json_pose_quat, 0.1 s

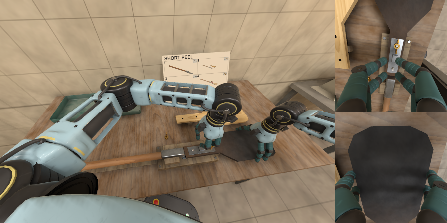R 468 -279 861, 0 0 -100, -91 -42 0, 112, tips 18 -77 124, 19 76 125, -19 77 125, -19 -77 125. L 374 -56 938, -1 1 -100, -84 -54 0, 16, tips 18 16 131, 19 -16 131, -19 -16 131, -19 16 131. Base. Head 17 49. Camera 128 22 1358, 63 20 -75, 30 -95 0
{"right": {"position": [0.468, -0.279, 0.861], "rotation": [0.001, -0.844, 0.537, -0.001], "gripper": 0.112, "thumb": [0.018, -0.077, 0.124], "index": [0.019, 0.076, 0.125], "middle": [-0.019, 0.077, 0.125], "ring": [-0.019, -0.077, 0.125]}, "left": {"position": [0.374, -0.056, 0.938], "rotation": [0.004, -0.877, 0.480, 0.005], "gripper": 0.016, "thumb": [0.018, 0.016, 0.131], "index": [0.019, -0.016, 0.131], "middle": [-0.019, -0.016, 0.131], "ring": [-0.019, 0.016, 0.131]}, "base": [0.000, 0.000, 0.000], "head": [0.301, 0.852]}

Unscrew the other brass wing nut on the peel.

{"right": {"position": [0.468, -0.279, 0.859], "thumb": [0.018, -0.065, 0.129], "index": [0.019, 0.052, 0.134], "middle": [-0.019, 0.052, 0.134], "ring": [-0.019, -0.048, 0.135]}, "left": {"position": [0.371, -0.075, 0.940], "rotation": [0.001, -0.844, 0.537, 0.002], "middle": [-0.019, -0.017, 0.131], "ring": [-0.019, 0.017, 0.131]}}
